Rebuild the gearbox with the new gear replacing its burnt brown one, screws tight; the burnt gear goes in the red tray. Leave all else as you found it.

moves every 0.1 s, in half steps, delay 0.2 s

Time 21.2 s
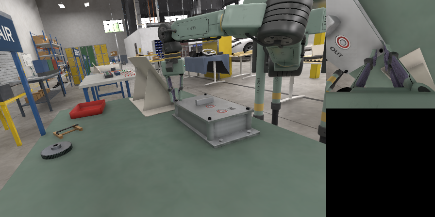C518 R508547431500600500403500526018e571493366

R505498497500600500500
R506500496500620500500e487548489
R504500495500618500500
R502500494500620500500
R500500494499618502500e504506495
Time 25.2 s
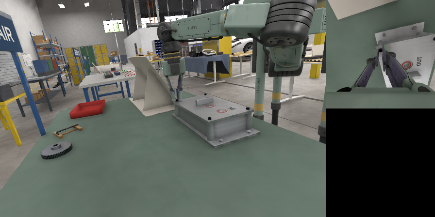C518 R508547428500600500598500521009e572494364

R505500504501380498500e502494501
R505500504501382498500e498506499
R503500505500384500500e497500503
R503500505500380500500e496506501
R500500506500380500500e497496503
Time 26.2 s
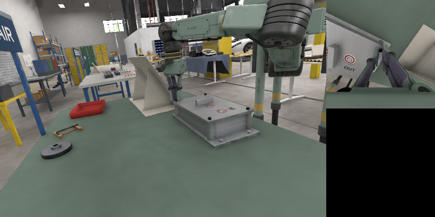C518 R509547430500600500430500572009e571494365

R496502501500390500510
R498502499500432500509
hold
hold
hold
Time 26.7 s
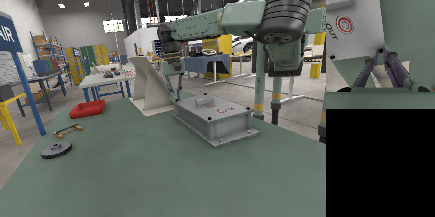C518 R508547431500600500402499482018e571492366

hold
R502500501500550500500e492526493
R504500499500600500500
R504500499500618500500
R505500497500618500500
R506500496500618500500
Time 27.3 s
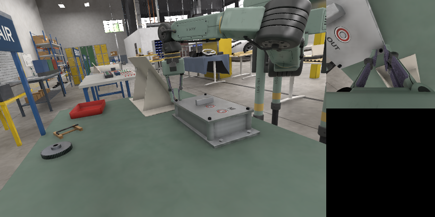C518 R508547431500600500402500518018e570496365

R504500495500616500500e499514496
R502500494500618500500
R503500492498620499500e503502497
R500500494500618500500e503498499
R497500495500618500500e504492499
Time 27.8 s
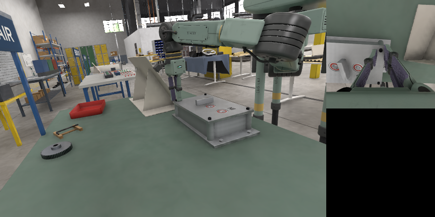C518 R509547430500600500474500596018e568504363

R496500494500618500500e503498499
R496500494500620500500e501504498
R495500496500620500500e500500500
R494500498500616500500
R494500500500616500500e499496502
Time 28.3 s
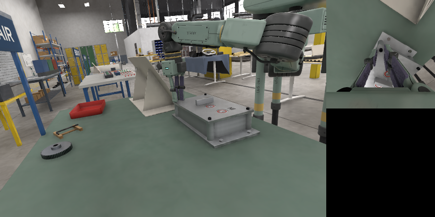C518 R509547428500600500576500565018e569503363

R494502500500618500500
R496500501499618502500e499492504
R494500504500618500500e497496503
R494498504500618500500e491508503
R496500505500618500500e495502503
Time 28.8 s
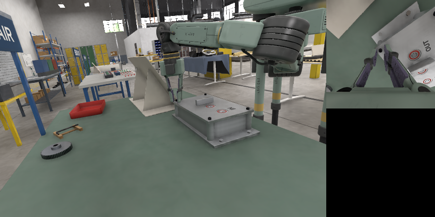C518 R507547428500600500592500460018e568503363

R498502506500618500500e495504503
R500500506500618500500e499492504
R500500506500620500500e499496502
R501500504500610500482
R501500504500570500500
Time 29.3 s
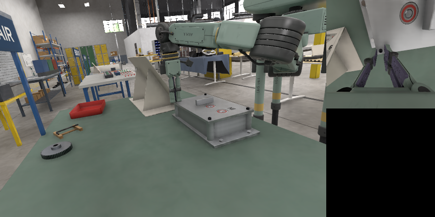C518 R506547429500600500515500401018e567503364

R499500502500524500500
hold
hold
hold
R500500500500492500500
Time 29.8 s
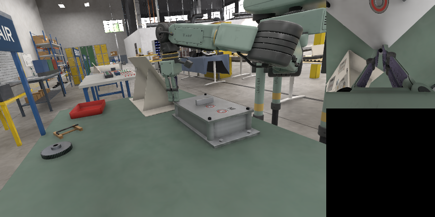C518 R506547430500600500452500412009e565506365

R499500497500450500500
R499500496500406500500
R500500494500384500500
R500500494500380500500
R502500494500380500500
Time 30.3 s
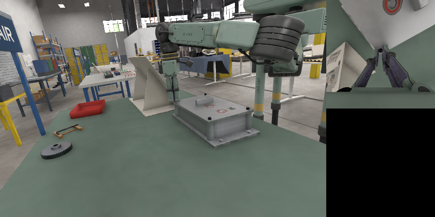C518 R506547430500600500487500401009e567503365

R504500495500384500500
R504500495500384500500e511484499
R506500496500380500500e507494498
R507500498500378500500e503502497
R507500498500380500500e505498497
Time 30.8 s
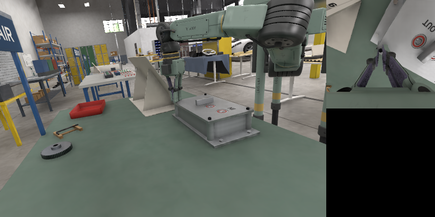C518 R507547428500600500583500445009e571495365

R506500500501382498500e503502497
R506500500501380498500
R506500502500380500500e502496501
R505500504500380500500e498504499
R505500504501382498500e496506501
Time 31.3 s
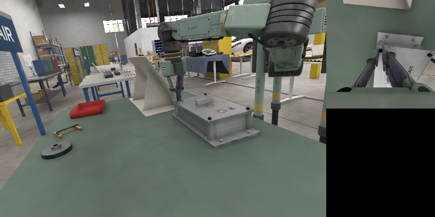C518 R508547428500600500591500542009e573493364

R503500505501380498500e499498502
R503500505500384500500e497498503
R500500506500380500500e493506502
R498500506501382498500e495502503
R499500504501384498500e494508500
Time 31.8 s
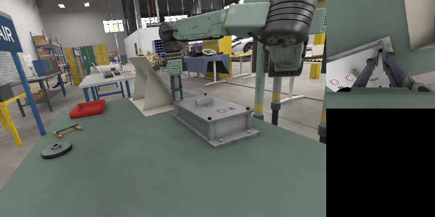C518 R509547430500600500490500600009e572494365

R497500503500380500500e494498504
R497502503500380500500e495502503
R495502503500378500500e496496505
R496502501501390498510
R498502499500434500509
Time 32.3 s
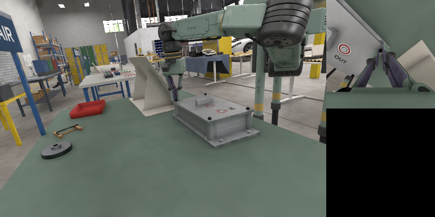C518 R508547431500600500411500545009e570494365

R500502500500476500500
hold
hold
hold
R502500501500550500500
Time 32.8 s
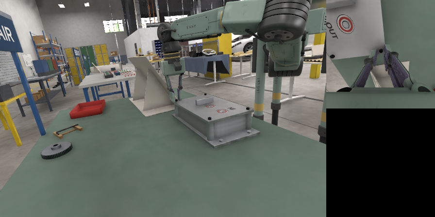C518 R508547431500600500402500481018e571491367

R504500499500600500500
R507500498500618500500e487546487
R505500497500620500500
R506500496500618500500
R504500495500616500500
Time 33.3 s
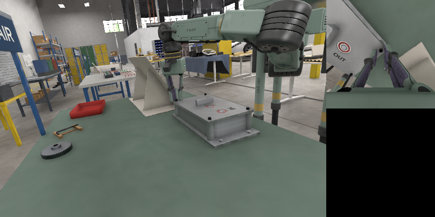C518 R509547431500600500413500550018e569497365

R502500494499618502500e501510496
R500502494500620500500
R501500492500620500500e504494499
R498500493500620500500e503500497
R497498495499620502500e502494501
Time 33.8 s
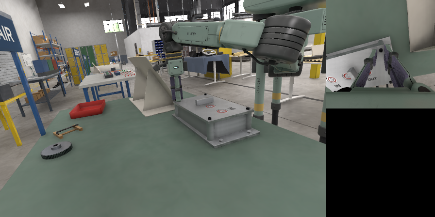C518 R509547429500600501506499600018e568504363

R495500496500622500500e500500500
R495500496500620500500e502494501
R494502498500620500500e497502501
R494500498500618500500e497498503
R494500500500620500500e497496503
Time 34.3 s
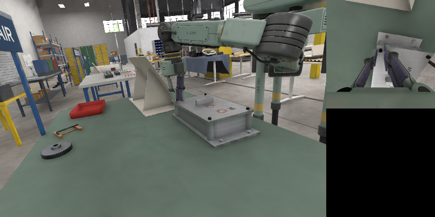C518 R508547428500600500593500537018e569503363

R493500502500618500500
R494500504500618500500e494500504
R494500504500618500500e497498503
R497500503499618502500e497498503
R498500506500618500500e497500501
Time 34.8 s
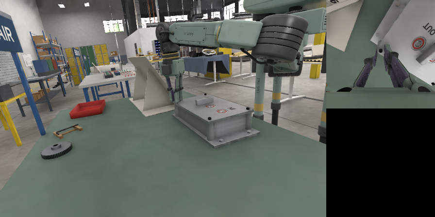C518 R507547428500600500573499432018e567503364

R500500506500618500500e493508502
R499500508500620500500e497496503
R500500506500610500482e499496502
R501500503500568500500
R500500500500524500500
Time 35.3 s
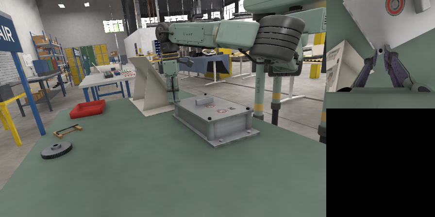C518 R506547430500600500481500402018e566503365

R500500500
hold
hold
R500500500500492500500
R499500497500450500500
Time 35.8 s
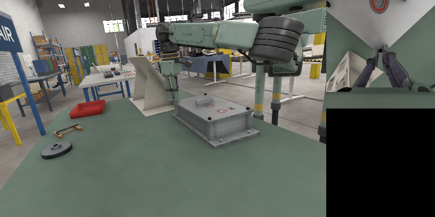C518 R506547430500600500452500412009e566504365

R499500496500406500500
R500500494500386500500
R500500494500382500500
R502500494500384500500
R504500495500382500500e513482500
